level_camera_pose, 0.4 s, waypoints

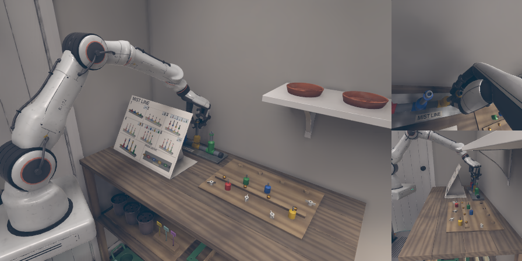R 14 487 1146, -1 100 1, 93 1 35, 5, tips 21 52 176, 34 77 177, 9 80 178, -15 60 80, -31 59 72. Base. Camera 639, 1 41 91, 100 -2 0
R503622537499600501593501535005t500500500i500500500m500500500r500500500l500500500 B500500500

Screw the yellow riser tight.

R504622537500600501597500476000t501512496i499495498m500494497r500501499l501500500
